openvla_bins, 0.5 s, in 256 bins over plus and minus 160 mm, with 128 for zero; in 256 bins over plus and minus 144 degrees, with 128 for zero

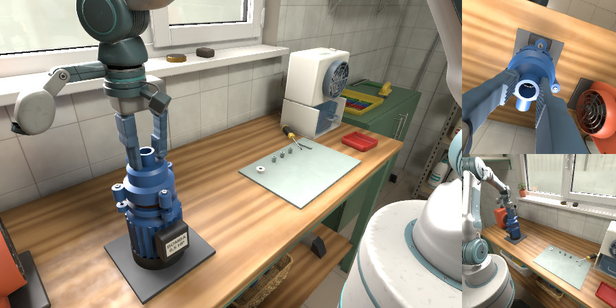R -174 12 520, -4 86 51, -73 32 -60, 33. Base. Camera 539, 3 -86 -50

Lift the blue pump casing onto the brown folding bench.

129 120 123 128 128 128 0 128 128 128
